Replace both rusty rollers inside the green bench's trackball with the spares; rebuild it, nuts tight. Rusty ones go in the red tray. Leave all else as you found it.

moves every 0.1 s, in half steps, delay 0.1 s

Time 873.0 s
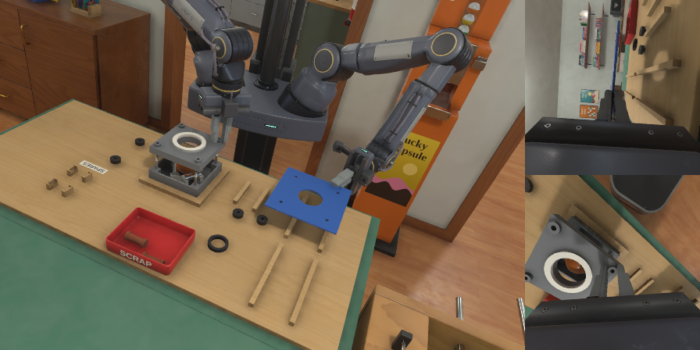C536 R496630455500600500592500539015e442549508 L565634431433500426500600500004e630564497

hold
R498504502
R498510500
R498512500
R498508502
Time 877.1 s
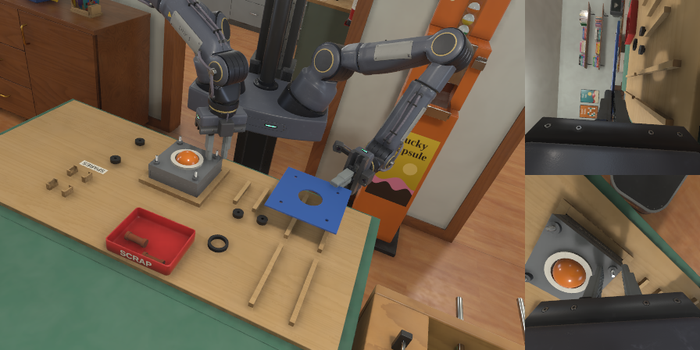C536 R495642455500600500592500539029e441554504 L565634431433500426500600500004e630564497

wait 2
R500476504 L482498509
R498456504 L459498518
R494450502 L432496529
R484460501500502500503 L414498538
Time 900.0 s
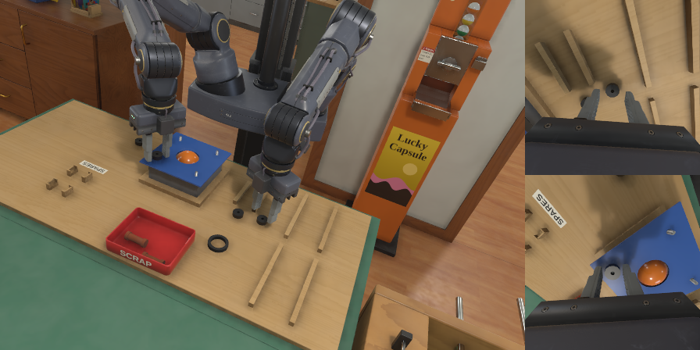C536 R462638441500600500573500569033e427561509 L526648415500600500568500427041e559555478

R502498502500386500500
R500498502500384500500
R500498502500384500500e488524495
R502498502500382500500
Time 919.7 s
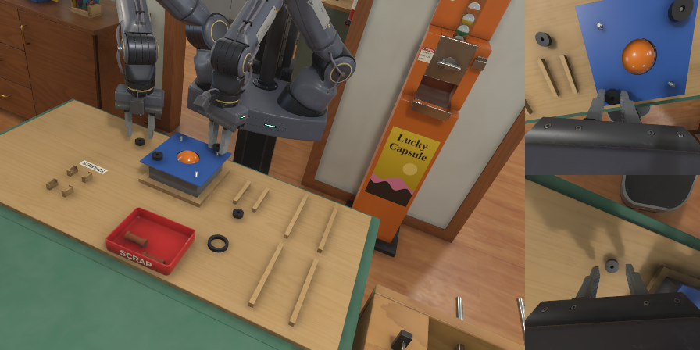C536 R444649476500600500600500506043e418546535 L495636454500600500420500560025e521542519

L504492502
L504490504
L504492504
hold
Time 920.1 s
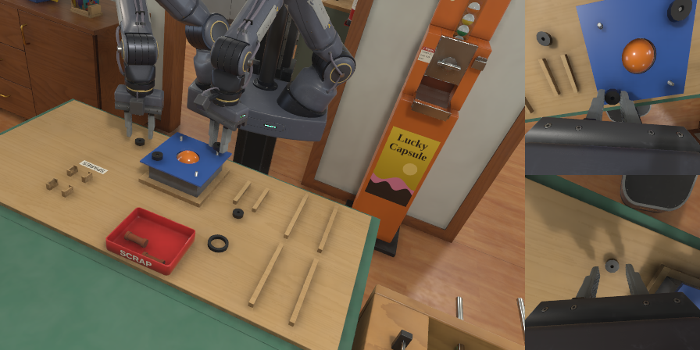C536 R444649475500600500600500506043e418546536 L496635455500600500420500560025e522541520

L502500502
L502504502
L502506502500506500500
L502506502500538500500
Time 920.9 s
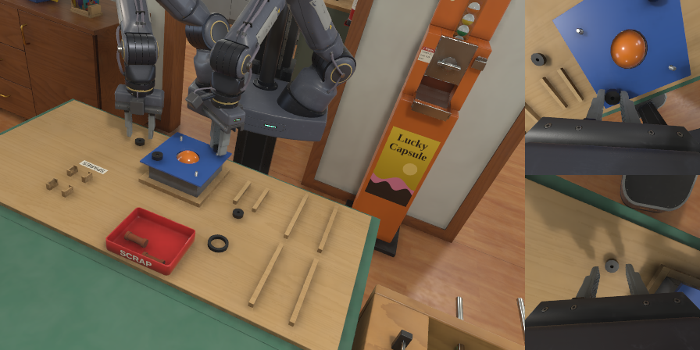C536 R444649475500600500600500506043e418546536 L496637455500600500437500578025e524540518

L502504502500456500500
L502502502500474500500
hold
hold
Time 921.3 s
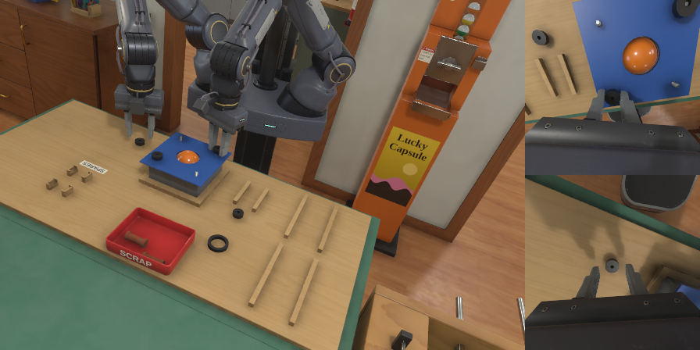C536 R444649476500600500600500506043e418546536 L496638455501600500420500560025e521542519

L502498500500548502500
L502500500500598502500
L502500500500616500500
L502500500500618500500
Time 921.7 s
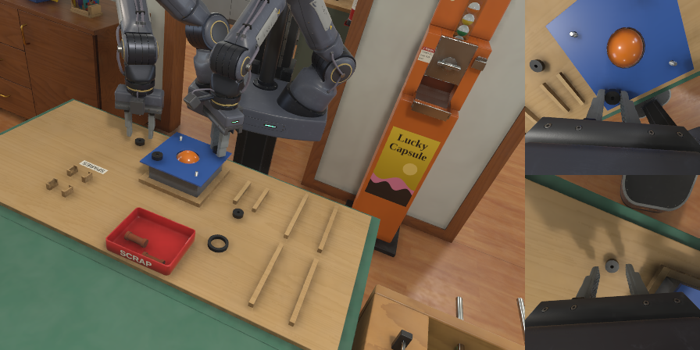C536 R444649476500600500600500506043e418546536 L496638455501600500457500590025e524541517

L502500502500614502500
L502500502500616502500
L502500502500618500500
L502500502500616500500
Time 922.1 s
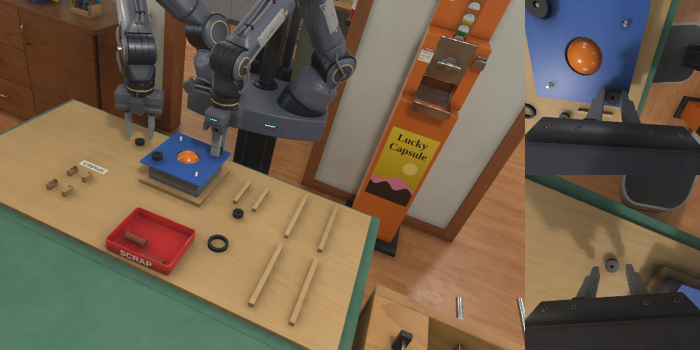C536 R444649475500600500600500506043e418546536 L496638455500600499542500591025e532538511

L502500502502614500500
L502500502502616500500
L502500502502616500500
L502500502502616500500
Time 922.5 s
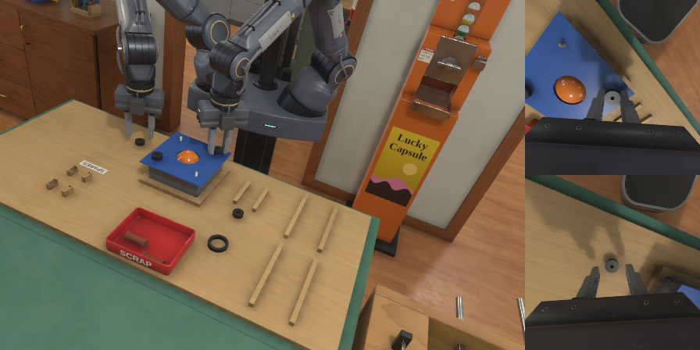C536 R444649476500600500600500506043e418546536 L496638455500600499597500525025e539537505

L502500502500616500500
L502500502500614500500
L504500502500614500500
L504500502500616500500
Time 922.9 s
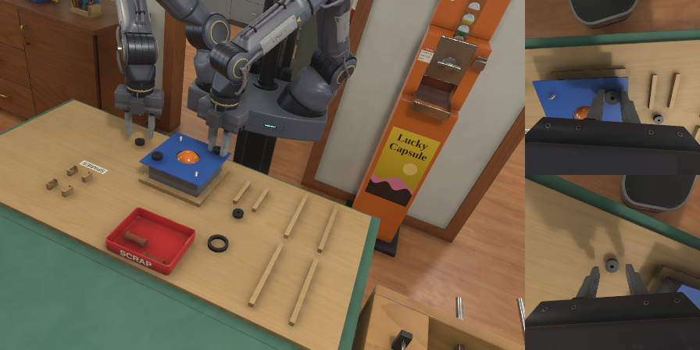C536 R444649475500600500600500506043e418546536 L496638455500600500581500441025e546538499

L504500502500616498500
L502500502500614500500
L502500502500614500500
L502500502500616500500
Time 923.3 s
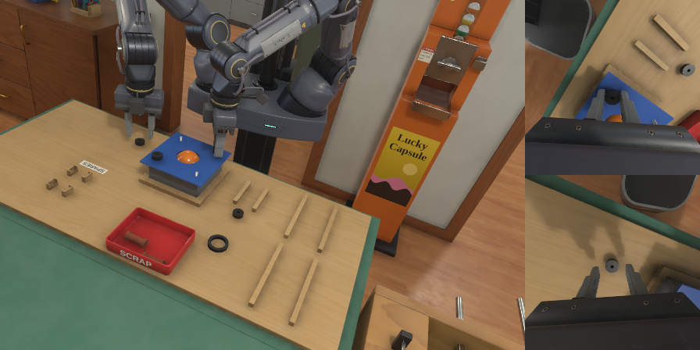C536 R444649475500600500600500506043e418546536 L496638455500600500505500400025e552540493

L504500502500616500500
L504500502500616500500
L502500502500616500500
L502500500500616500500
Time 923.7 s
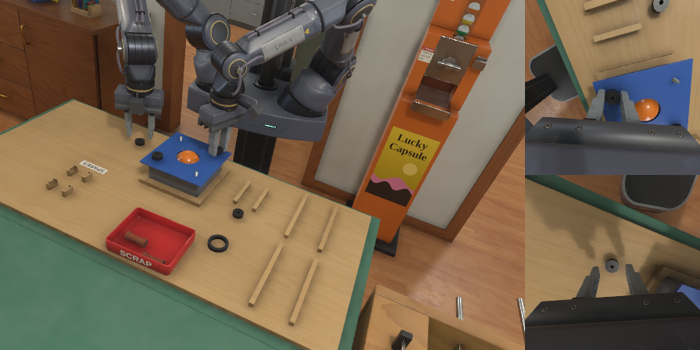C536 R444649475500600500600500506043e418546536 L496638455500600500426500433025e558544488

L502500500500614500500
L502500500500614500500
L502500502500618500500
L502500502500616500500
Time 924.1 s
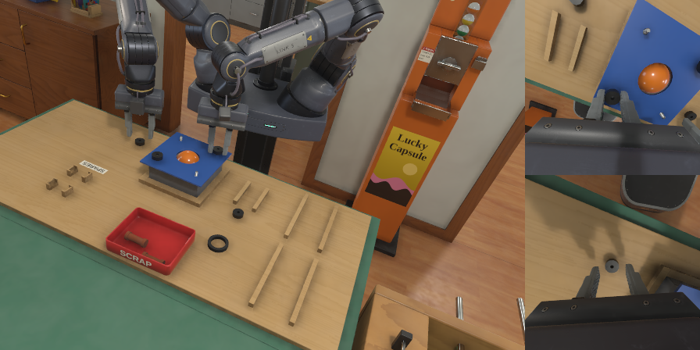C536 R444649476500600500600500506043e418546536 L496638455500600500401500515025e562548483

L502500502500614500500
L502500502500608500510
L502500502500570500508
hold
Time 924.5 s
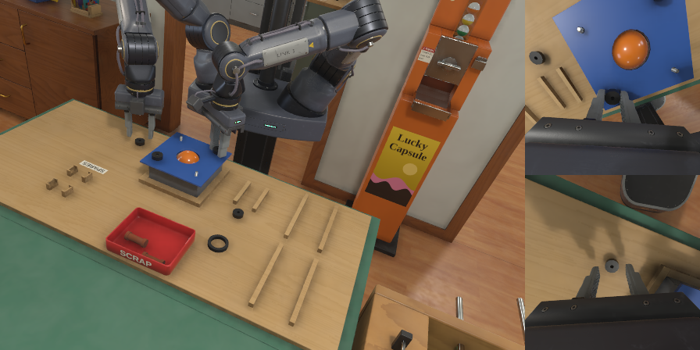C536 R444649475500600500600500506043e418546536 L496638455500600500442500582026e566553479

hold
L502498502500492500500
L502498502500450500500
L502498502500406500500
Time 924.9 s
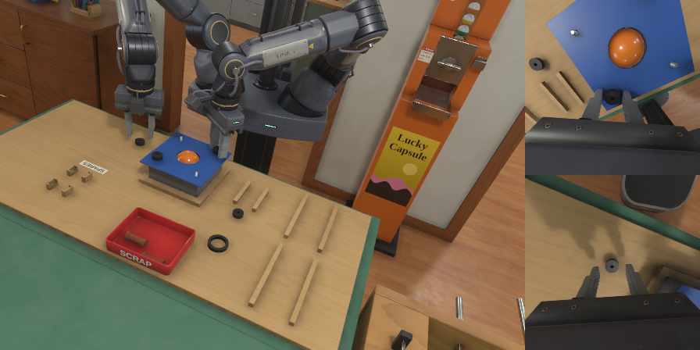C536 R444649475500600500600500506043e418546536 L496638455500600500440500580033e566553478

L502498502500386500500
L502498500498382500500
L502498500498384500500
L502498502500382500500
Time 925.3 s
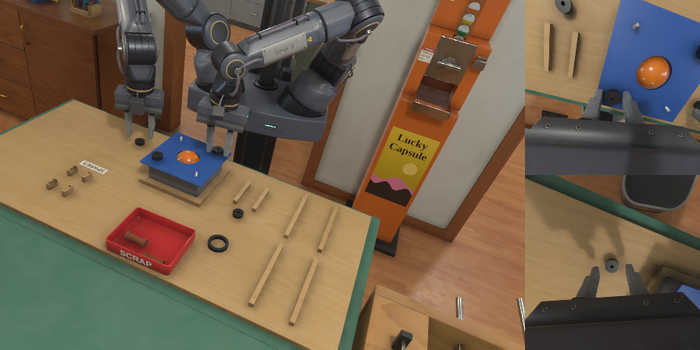C536 R444649475500600500600500506043e418546536 L496638455500600500400500507033e562549482

L502498502500384500500
L500498502500384500500
L502498502500382500500
L502498502498384500500
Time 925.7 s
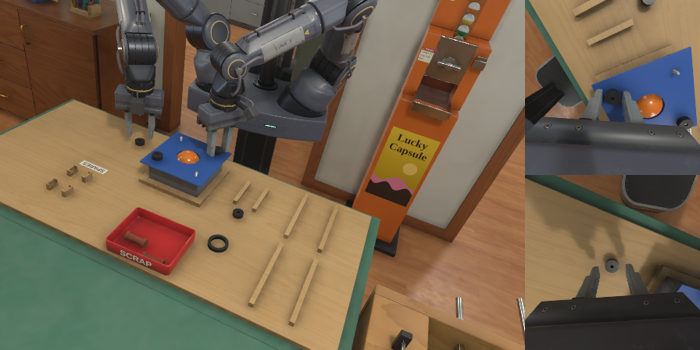C536 R444649475500600500600500506043e418546536 L496638455500600500432500427033e558544487

L502498502498384500500
L502498502500384500500
L504498500500382500500
L502498500500382500500
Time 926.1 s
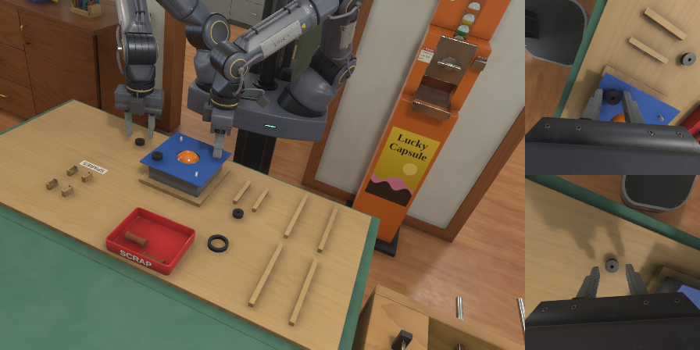C536 R444649476500600500600500506043e418546536 L496638455500600500514500401033e553541493

L502498502500386500500
L502500502500384500500
L502500502500382500500
L502498502500384500500
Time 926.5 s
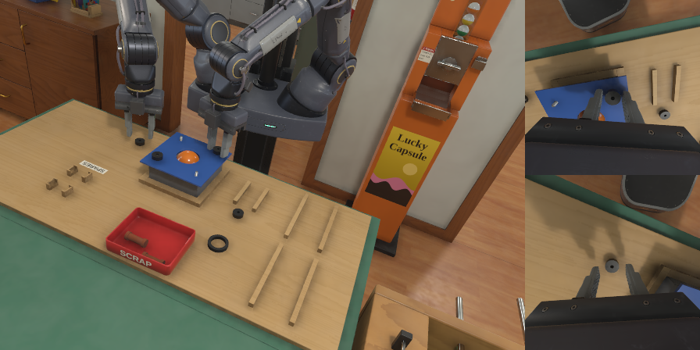C536 R444649476500600500600500506043e418546536 L496638455500600500586500449033e547538498

L504498502500386500500
L504500502498384500500
L502500502498386500500
L502498502500386500500
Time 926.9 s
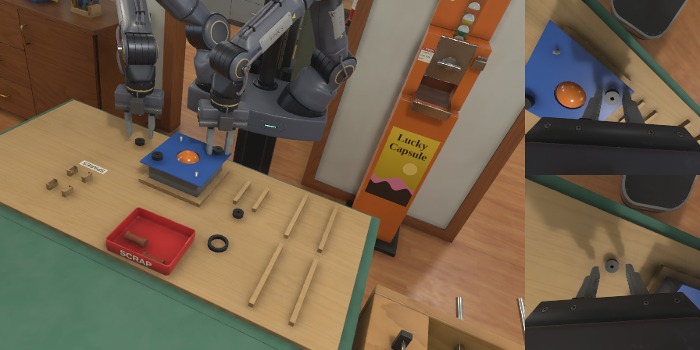C536 R444649475500600500600500506043e418546536 L496638455500600500594500534033e541537504

L502498500500384500500
L502498500500384500500
L502498502500384500500
L502500502500384500500
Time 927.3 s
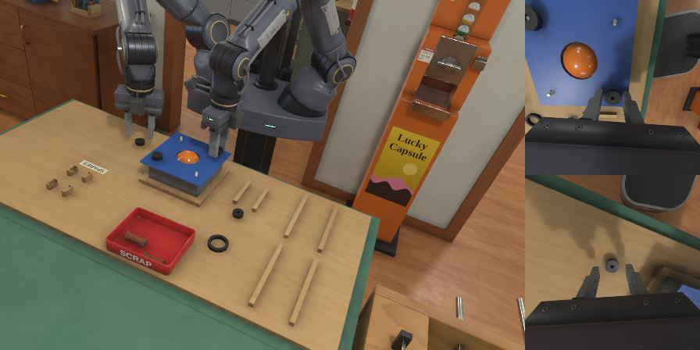C536 R444649475500600500600500506043e418546536 L496638455500600500533500594033e533538510

L502500502498384500500
L504498502498382500500
L504498502500386500500
L502498500500390500467
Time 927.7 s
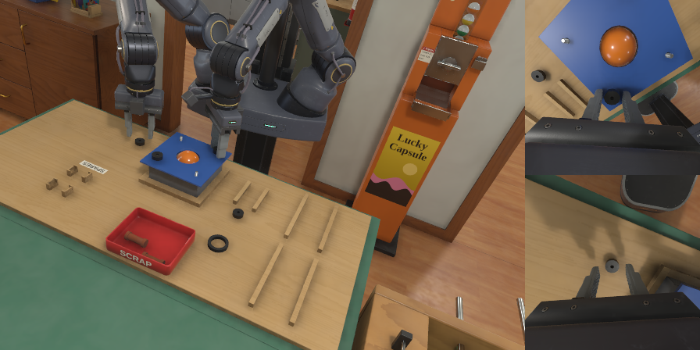C536 R444649476500600500600500506043e418546536 L496638455500600500448500586033e526540516

L502498500500430500500e473514517
hold
hold
L502500502
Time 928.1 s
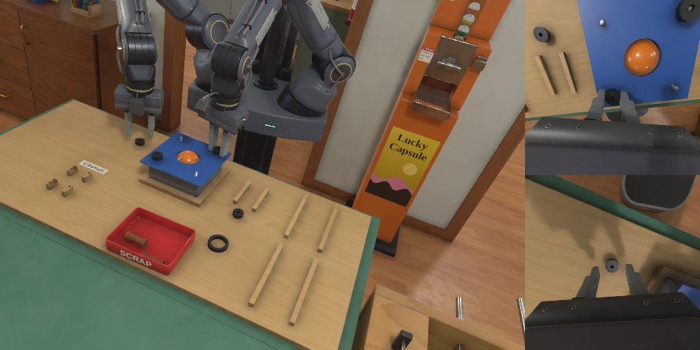C536 R444649475500600500600500506043e418546536 L496638455500600500418500557024e521542519

hold
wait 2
L502500502500548500500
L502500502500598500500
L502500502500618502500
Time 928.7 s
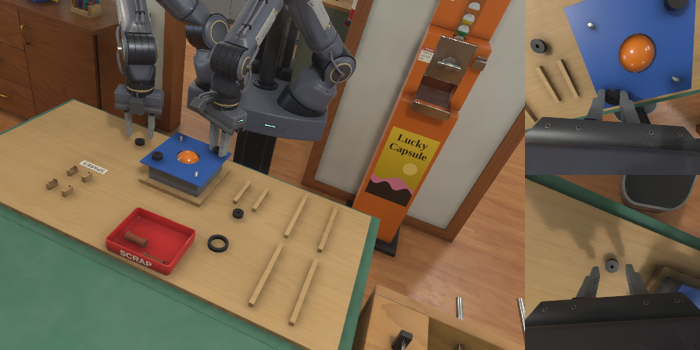C536 R444649476500600500600500506043e418546536 L496638455501600500435500576024e522542518

L502500502500618502500
L502500502500618500500
L502500502500618500500
L502500502500614500500
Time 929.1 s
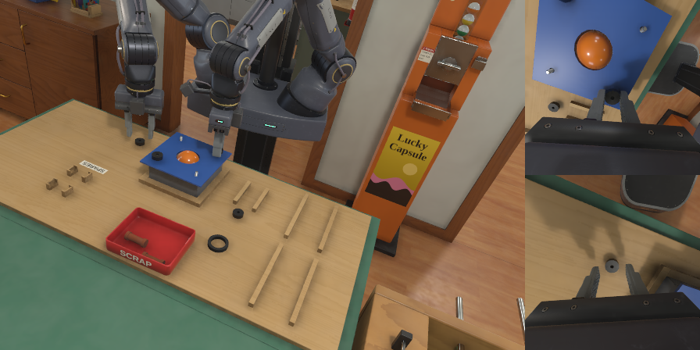C536 R444649475500600500600500506043e418546536 L496638455501600500518500598024e530538513

L502500502502616500500
L502500502502616500500
L502500502502616500500
L502500502502618500500
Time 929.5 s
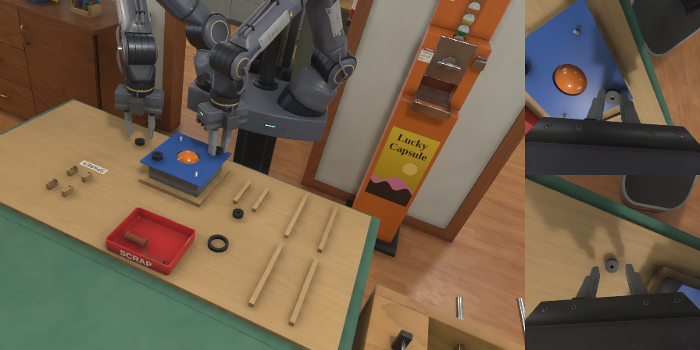C536 R444649476500600500600500506043e418546536 L496638455500600500588500548024e537537507

L502500502500618500500
L502500502500616500500
L502500502502616500500
L502500502502618500500
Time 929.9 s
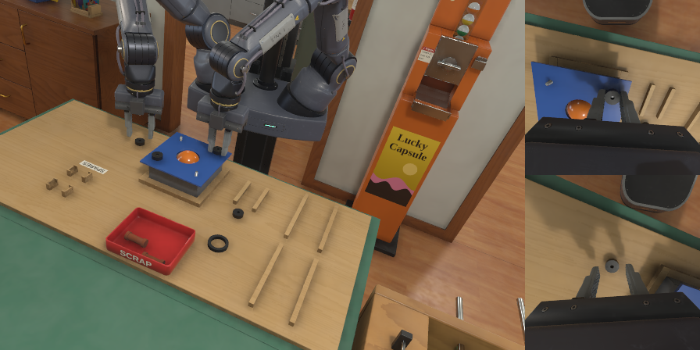C536 R444649475500600500600500506043e418546536 L496638455500600500593500462024e544538501

L502500502500618500500
L502500502500616502500
L502500502502616500500
L502500502500618500500
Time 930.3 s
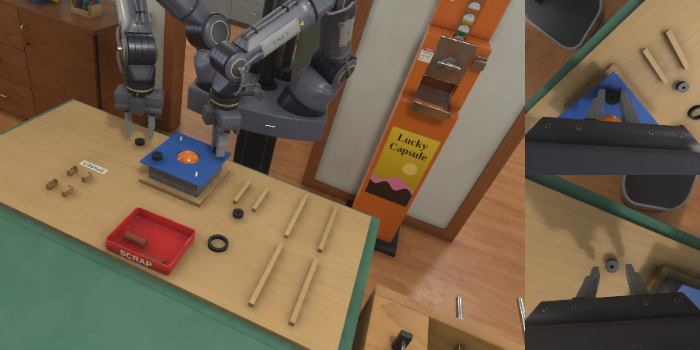C536 R444649476500600500600500506043e418546536 L496638455500600500528500404024e551539495

L502500502500614500500
L502500502502616500500
L502500502502616500500
L502500502502616500500
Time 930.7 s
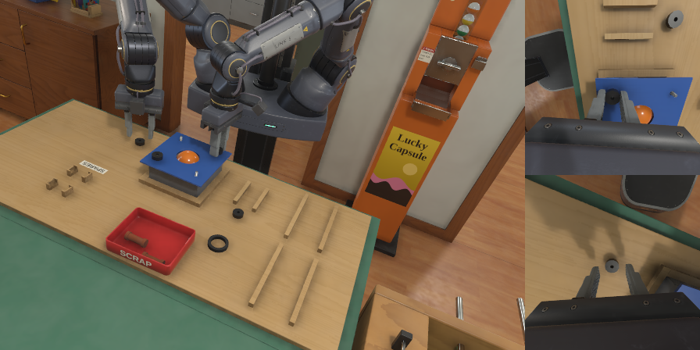C536 R444649475500600500600500506043e418546536 L496638455500600500444500417024e556543489

L502500502500616500500
L502500502500616500500
L502500502500616500500
L502500502500616500500
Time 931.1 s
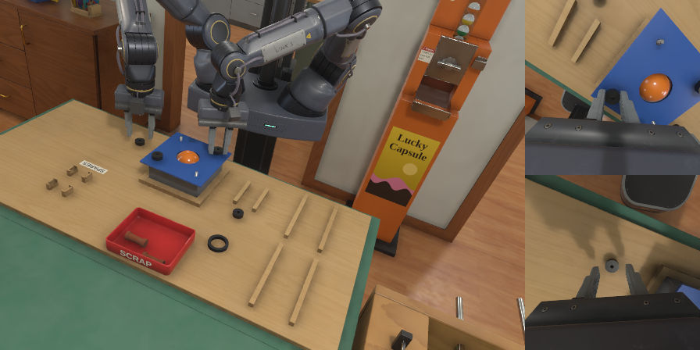C536 R444649475500600500600500506043e418546536 L496638455500600500400500492023e561547484

L502500502500616500500
L502500502502616500500
L502500502502612500510
L502500502500566502500
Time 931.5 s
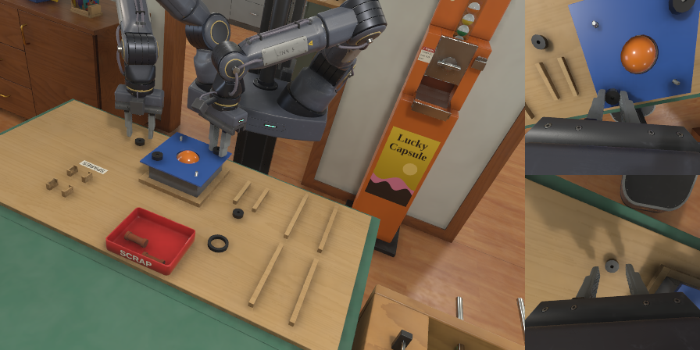C536 R444649475500600500600500506043e418546536 L496638455501600500430501572023e565551480

L502500502500524502500
hold
hold
hold
L502498500500490500500
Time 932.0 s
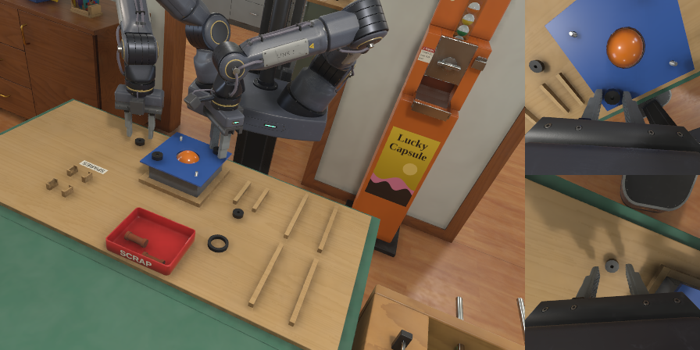C536 R444649475500600500600500506043e418546536 L496638455500600500446500584033e566553478

L502498500500450500500
L502498502500406500500
L502498502500386500500
L502498502500386500500
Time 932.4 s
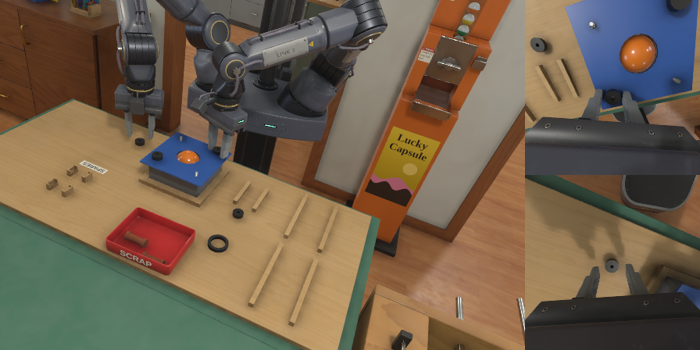C536 R444649475500600500600500506043e418546536 L496638455500600500419500558033e565551480

L502498502500382500500
L502498502500384500500
L502498502500384500500
L502498502498382500500
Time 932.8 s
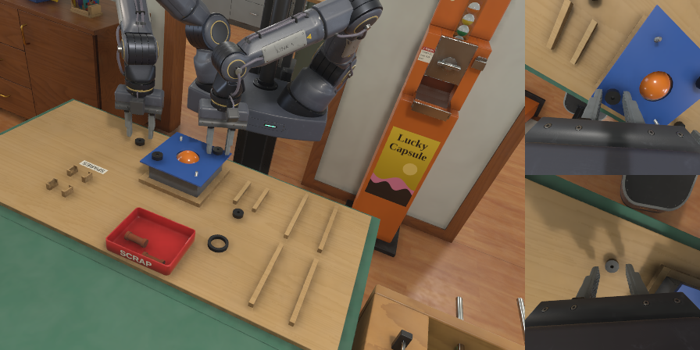C536 R444649476500600500600500506043e418546536 L496638455500600500403500475033e561546485

L502498502498384500500
L502498502500384500500
L502500502500386500500
L502500500500382500500
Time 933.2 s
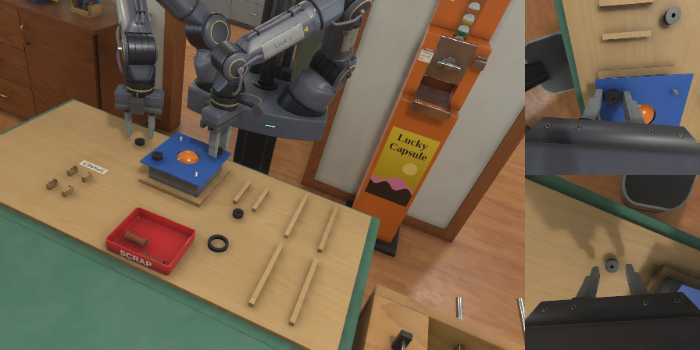C536 R444649476500600500600500506043e418546536 L496638455500600500458500409033e556542490

L502498502500384500500
L502498502500382500500
L502498502500386500500
L502498500500382500500
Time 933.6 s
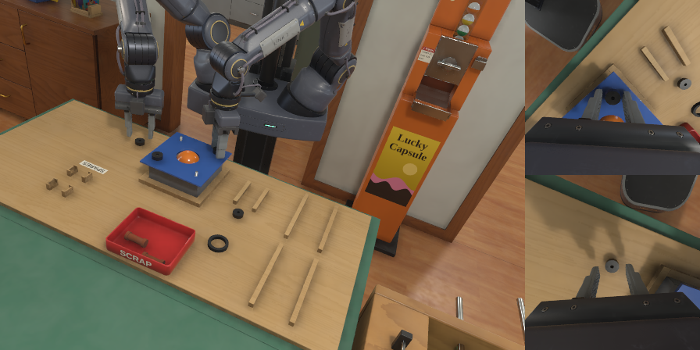C536 R444649476500600500600500506043e418546536 L496638455500600500544500410033e550539495

L502498500500384500500
L502500502500382500500
L502500502500382500500
L504500502500384500500
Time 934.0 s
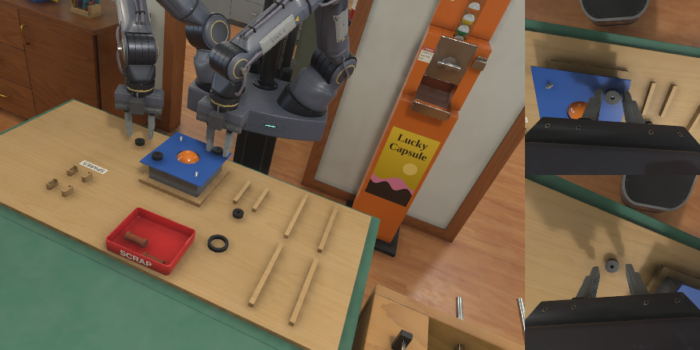C536 R444649475500600500600500506043e418546536 L496638455500600500598500479033e544538501

L504498502498384500500
L502498502498384500500
L502498502500386500500
L502500502500386500500
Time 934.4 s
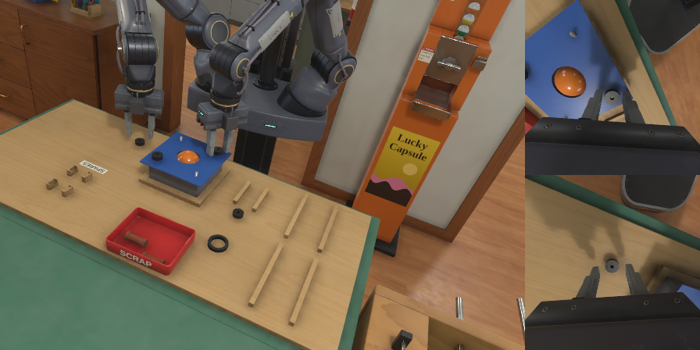C536 R444649476500600500600500506043e418546536 L496638455500600500577500563033e537537507

L502500500500386500500
L502498502500382500500
L502498502498384500500
L504500502498382500500
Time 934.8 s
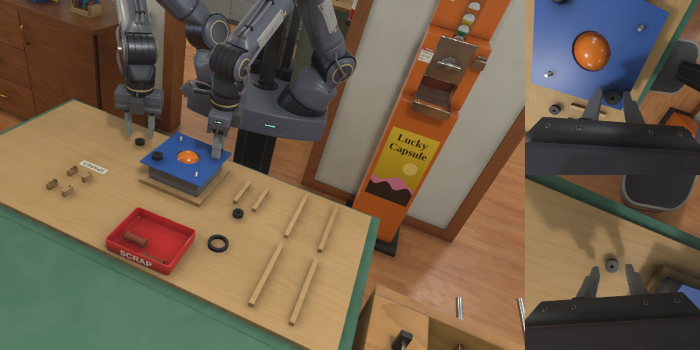C536 R444649475500600500600500506043e418546536 L496638455500600500501500600033e530538512

L504500502500384500500
L502498500500392500467
L500498500500432500500
L502498502500478500500
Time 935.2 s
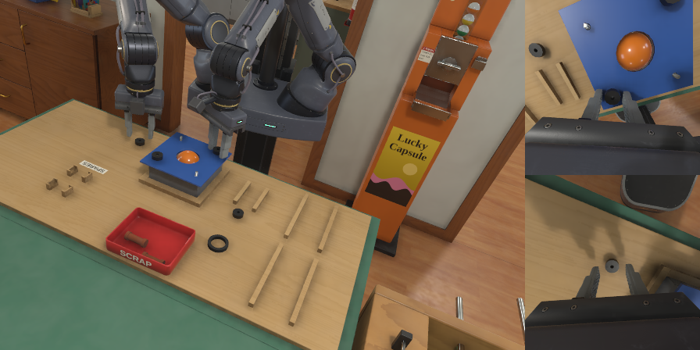C536 R444649476500600500600500506043e418546536 L496638455500600500424500565033e522542518

hold
hold
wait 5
L504500502
hold
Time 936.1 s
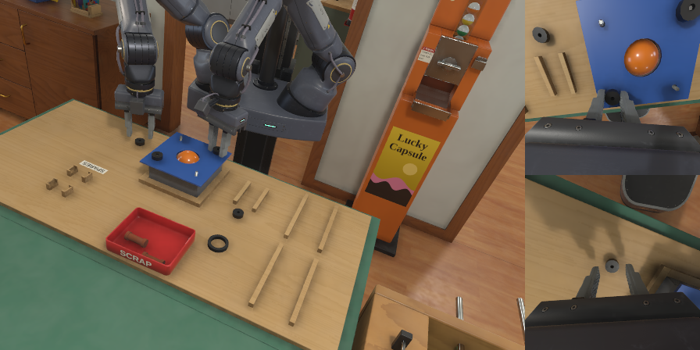C536 R444649476500600500600500506043e418546536 L496638455500600500418500557025e521542519

hold
L506500502500548500500
L506500502500598500500
L504500502500616500500
L504500502500618500500
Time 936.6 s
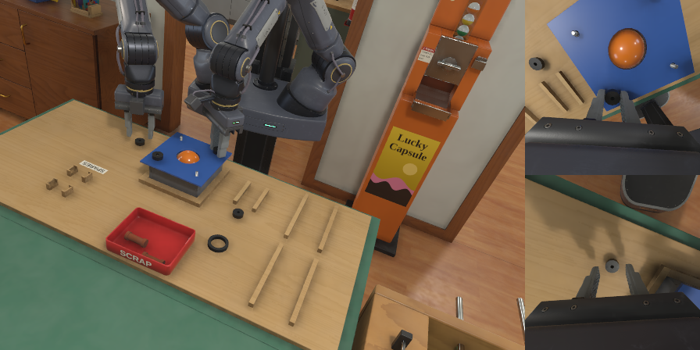C536 R444649476500600500600500506043e418546536 L496638455500600500453500588025e524540517

L504500502500616500500
L504500502500618500500
L504500502500616500500
L504500502500614500500
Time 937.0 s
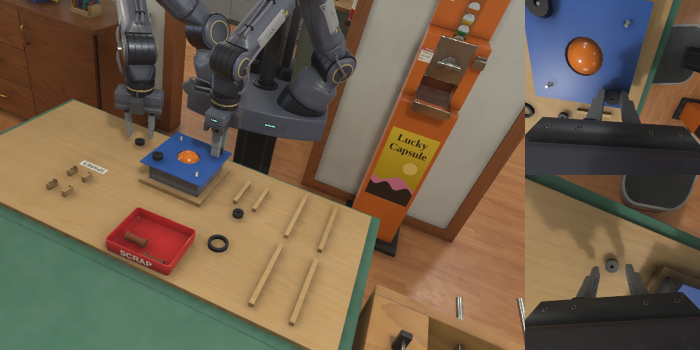C536 R444649476500600500600500506043e418546536 L496638455500600500540500592025e532538511

L504500502502616500500
L504500502502618500500
L504500502502618500500
L504500502502618500500
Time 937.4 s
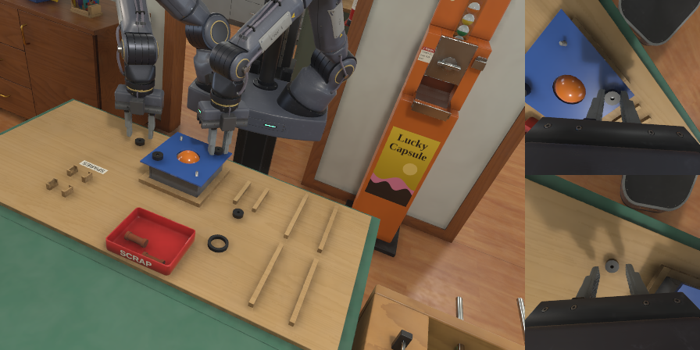C536 R444649476500600500600500506043e418546536 L496638455500600500596500527025e540537505

L502500502500616500500
L502500502500618500500
L502500502500616500500
L502500502500616500500
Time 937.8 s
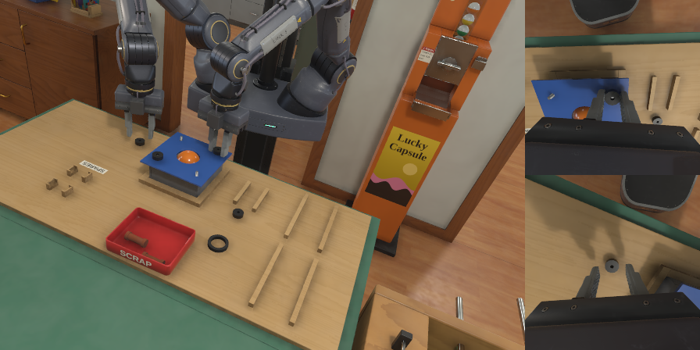C536 R444649475500600500600500506043e418546536 L496638455500600500582500442025e547538499

L502500502500616500500
L502500502500618500500
L502500502500618500500
L502500502500616500500
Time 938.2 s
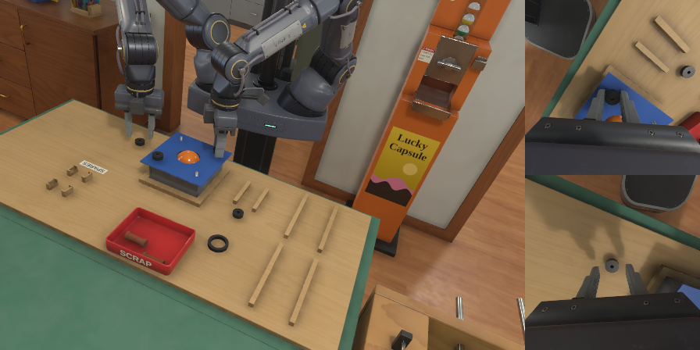C536 R444649475500600500600500506043e418546536 L496639455500600500506500400025e553540493

L502500502500614500500
L502500502500616500500
L502500502500618500500
L502500502500618500500
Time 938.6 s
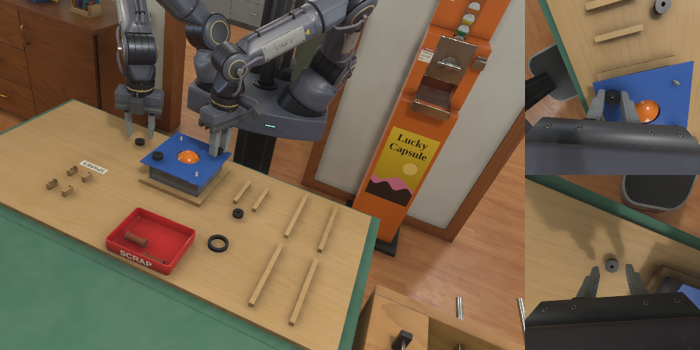C536 R444649475500600500600500506043e418546536 L496639455500600500427500432025e558544487

L502500502500618500500
L502500502500616500500
L502500502500614500500
L502500502500618500500
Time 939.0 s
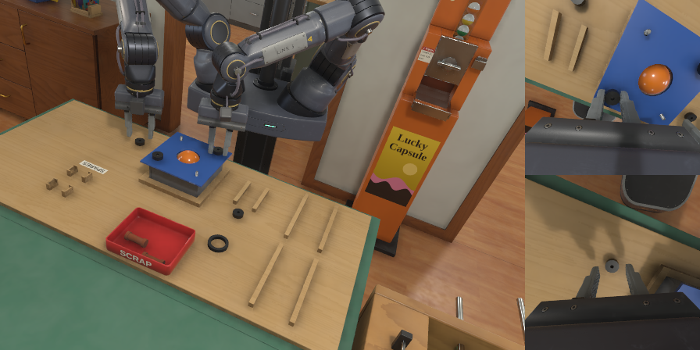C536 R444649475500600500600500506043e418546536 L496639455500600500401500514025e563548483

L502500502500618500500
L504500502500608500510
L504500502500568500508
L504500502500524500500
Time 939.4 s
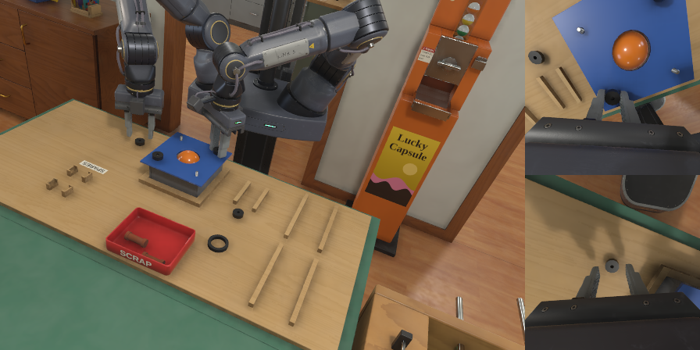C536 R444649475500600500600500506043e418546536 L496639455500600500442500581025e566553478

L502500502500504500500
L502498502500492500500
L502498502500450500500
L502498502500406500500
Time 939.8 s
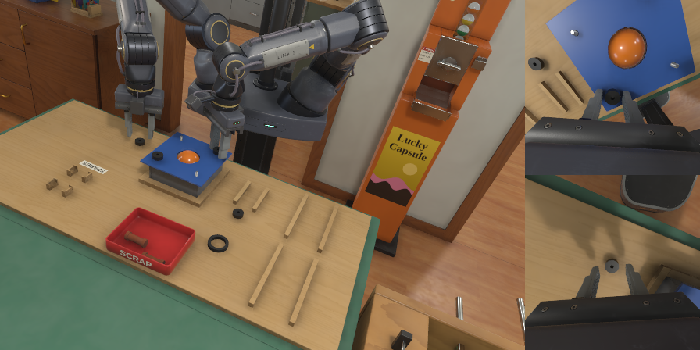C536 R444649475500600500600500506043e418546536 L496639455500600500440500580033e566553478

L500498502500384500500
L500498500500382500500
L502498502500384500500
L502498502500384500500
